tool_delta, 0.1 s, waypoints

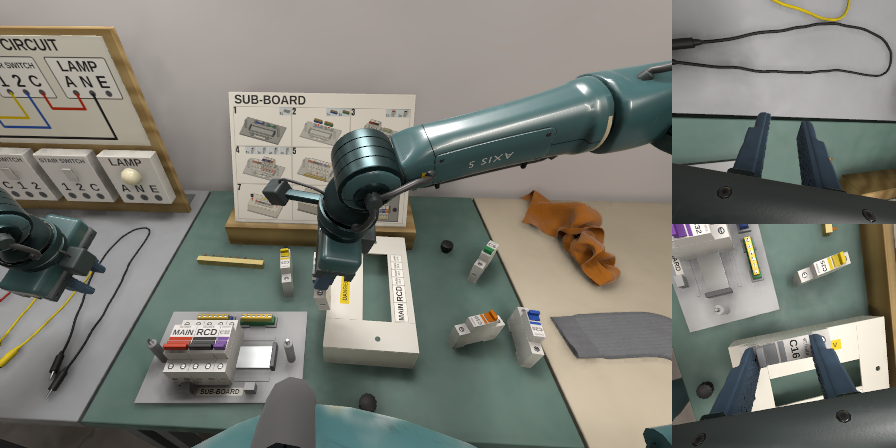R -20 360 294, -23 95 20, 2 -21 98, 46. L -416 418 314, -15 94 32, 12 -30 94, 27. Base. Head -7 43. Camera 541, 0 68 73, 100 0 0

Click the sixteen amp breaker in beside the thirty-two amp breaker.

R592442538510507502490 L500501500 B500500500 E500500
